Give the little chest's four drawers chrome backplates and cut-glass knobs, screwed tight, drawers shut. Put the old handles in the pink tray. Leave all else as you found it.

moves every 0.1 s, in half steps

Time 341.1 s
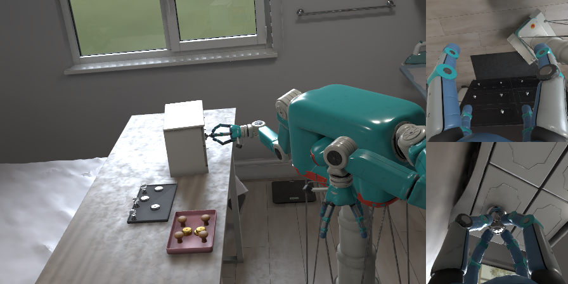C524 R479747816400500494498410543021t500483622i518500623m500517622r483500623e561744752 L568706549501600499441501581126t500573623i573500623m500427623r427500623e634675514

R502502499389500494500e479500500
R502500499382500492500i487500494r513500494
R502500499382498492500t500508496i486500493m500489495r513500493
R502500499382498492500
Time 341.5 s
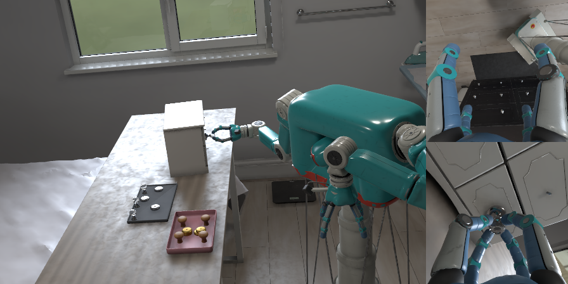C524 R478747816400500494494475597021t500483622i517500622m500517622r484500622e562744752 L569706549501600499441501581126t500573623i573500623m500427623r427500623e634675514

R502500499382500492500
R502502499382500492500
R502502499380500493500
R503502501380500493500
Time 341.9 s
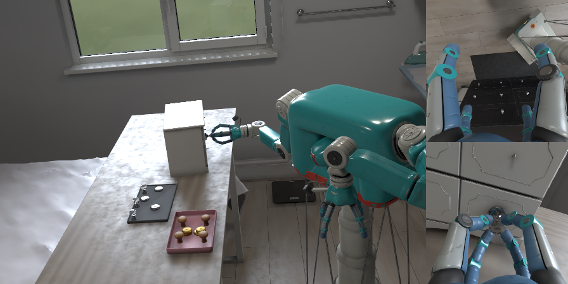C524 R478747816400500495495560580021t500483622i517500622m500517622r484500622e564743753 L569706549501600499441501581126t500573623i573500623m500427623r427500623e634675514

R503502501380498493500
R503502501380498493500
R502502499382500492500
R502502499382500492500e482498504
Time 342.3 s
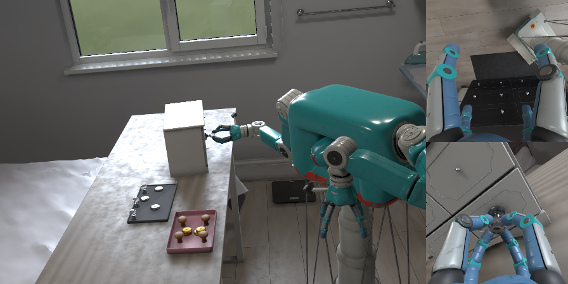C524 R478747816400500494499600505021t500483622i517500622m500517622r483500622e566743754 L569706549501600499441501581126t500573623i573500623m500427623r427500623e634675514

R502502499382500492500
R502502499382500492500i488499494m500491496r512499494
R502502499417500496500t500503499i495500498m500496499r506500498
Rt500499500i501500500m500501500r499500500
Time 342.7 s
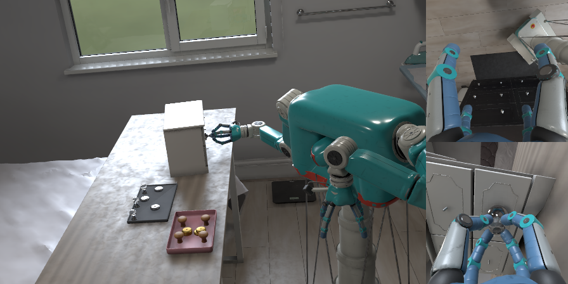C524 R478747816400499495502580440022t500482622i517500622m500517622r483500623e568742755 L569706549501600499441501581126t500573623i573500623m500427623r427500623e634675514

R504502501528500501500t500498500i502500500m500502500r498500500
R506502500583500504500t500497500i503500500m500503500r497500500
R506502500612500508500t500496500i504500500m500504500r497500500
R504502501618500508500i504500500r497500500
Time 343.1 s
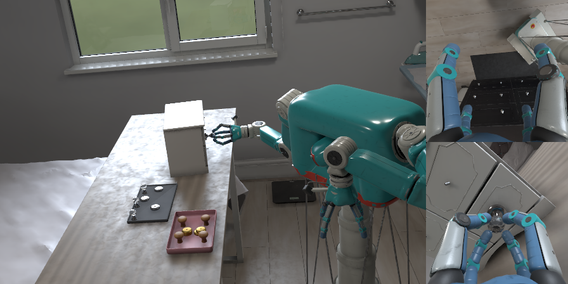C524 R479748816400500494500600497029t500479623i521500622m500520622r480500623e567743754 L569706549501600499441501581126t500573623i573500623m500427623r427500623e634675514

R504500501616500508500t500497500i504500500m500503500r496500500
R504500499618500508500t500498500i503500501m500503501r496500500
R504498499619502510500t500498500i503500501m500503501
R502500499619502510500
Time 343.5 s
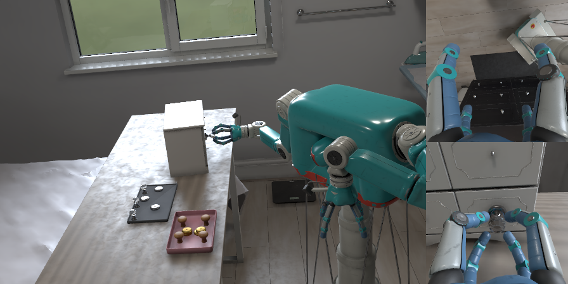C524 R479747816400499495495566575034t500476623i524500623m500524623r476500623e565743753 L569706549501600499441501581126t500573623i573500623m500427623r427500623e634675514

R503500501618500508500
R502500499618500508500
R504500499618502508500
R504500499618502508500
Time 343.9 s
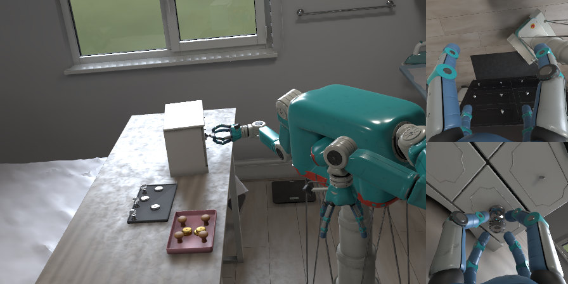C524 R479747816400500495495484598036t500475623i525500623m500524623r475500623e563744752 L569706549501600499441501581126t500573623i573500623m500427623r427500623e634675514

R504500499620500507500
R504500501618500508500i498500500m500499500r501500500
R504502501618500508500t500501500i497500499m500498499r503500499
R502502499616500508500t500500501i499500500m500500501r501500500
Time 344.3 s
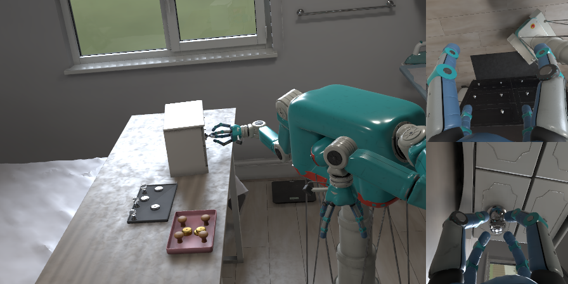C524 R479747816400500494497413549035t500476623i523500623m500523622r477500623e561744752 L569706549501600499441501581126t500573623i573500623m500427623r427500623e634675514

R502500499582500507500t500504500i495500500m500496500r504500500
R502500499535502503500
R502500499t500505500m500495500r504500500
Rt500504500i495500500m500495500r504500500
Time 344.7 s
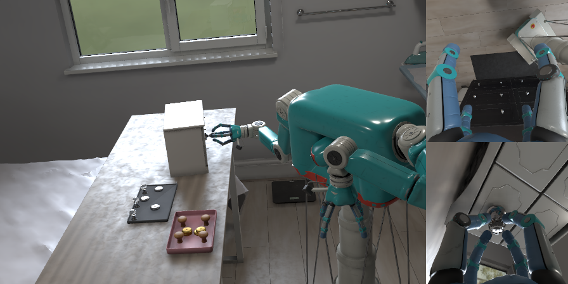C524 R479747816400499495499403525028t500479623i520500623m500520623r479500623e561744751 L569706549501600499441501581126t500573623i573500623m500427623r427500623e634675514

Rt500504500m500496500r504500500
Rt500502499i495500499m500496499r504500499
R504502501498500501500t500505497i491500495m500492496r508500496
R502502499463500497500t500508496i486500493m500488494r513500494
R502502499416498494500i487500493r512500494
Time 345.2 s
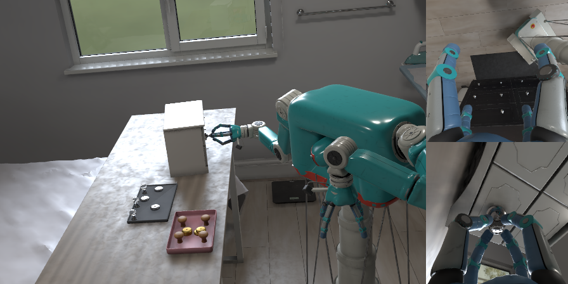C524 R478747816400500495499406535021t500483622i517500623m500517622r482500622e561744752 L568706549501600499441501581126t500573623i573500623m500427623r427500623e634675514

R502502499389498494500t500506498i489500495m500490496r510500496
R502502499382500494500t500504498i490500496m500491496r509500496
R502502499382500492500t500505497i489500494m500490495r510500495e479498500
R502502499382498492500t500507497i487500494m500488494r512500495
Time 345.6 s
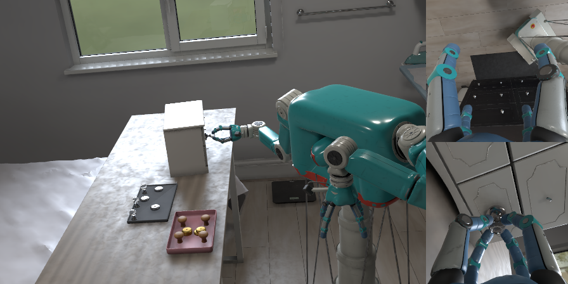C524 R478747816400499495495464593021t500483622i517500623m500517622r483500622e562744752 L569706549501600499441501581126t500573623i573500623m500427623r427500623e634675514

R502502499380498493500i486500493m500487494r512500494
R502502499380498493500
R502502499382500492500
R502502499382500492500m500488494
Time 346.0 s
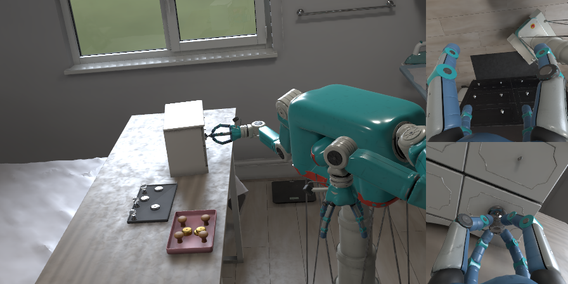C524 R478747816400499495495550586020t500483622i517500622m500516622r483500622e563743753 L569706549501600499441501581126t500573623i573500623m500427623r427500623e634675514

R502502499380498493500
R502502499380498493500
R502502499382500492500
R502502499382500492500
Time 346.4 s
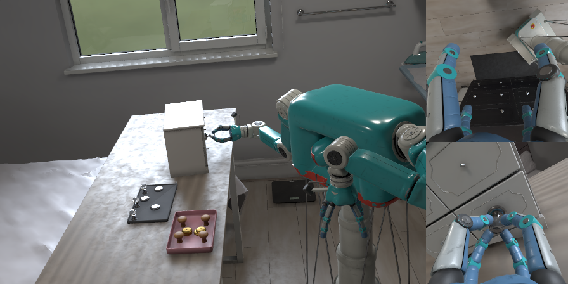C524 R478747816400499495499599516020t500483622i517500622m500516622r483500622e566743754 L569706549501600499441501581126t500573623i573500623m500427623r427500623e634675514

R502502499382498492500
R500502500382498492500i488500494m500489495r511500495
R500502500416500494500t500503499i494500498m500495498r505500498
Rt500499500i501500500m500501500r499500500
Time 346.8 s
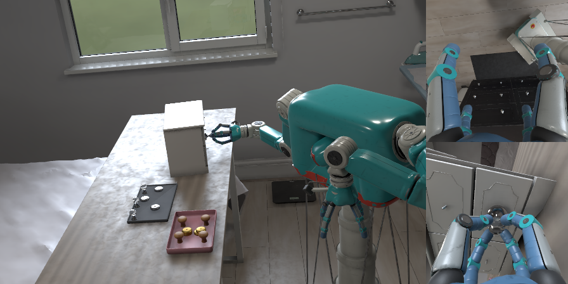C524 R478747816400500495503581441021t500483622i517500622m500517622r483500622e568742755 L569706549501600499441501581126t500573623i573500623m500427623r427500623e634675514

R504502499528500503500t500498500i502500500m500502500r499500500
R506502500584500506500t500497500i503500500m500503500r498500500
R506500500612500508500t500496500i504500500m500504500r497500500
R504498499618500508500t500495500i506500500m500505500r495500500
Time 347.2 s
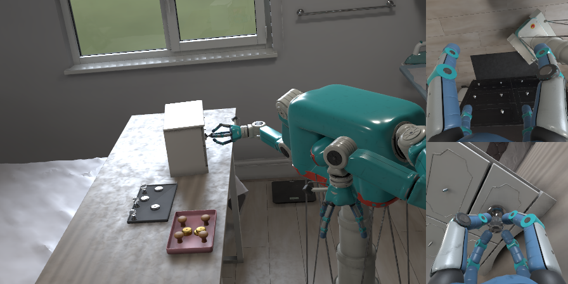C524 R479748816400500494500599485027t500479623i519500623m500519622r480500622e567742755 L568706549501600499441501581126t500573623i573500623m500427623r427500623e634675514

R504500499618502508500m500505500
R503500501618502508500m500504501
R504500501618500508500i502500501r498500501
R504500499618500508500
